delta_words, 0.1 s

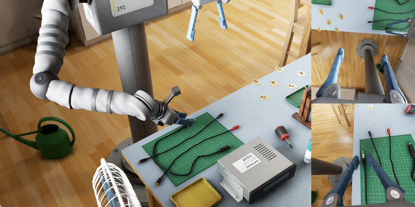R 24 956 996, 57 71 42, 59 0 -80, 26. L 121 691 1172, 0 100 0, -89 0 -45, 124. Camera 1775, -6 65 75, 100 9 0

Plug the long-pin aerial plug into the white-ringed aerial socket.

R left 1 down 15 tipaway 0
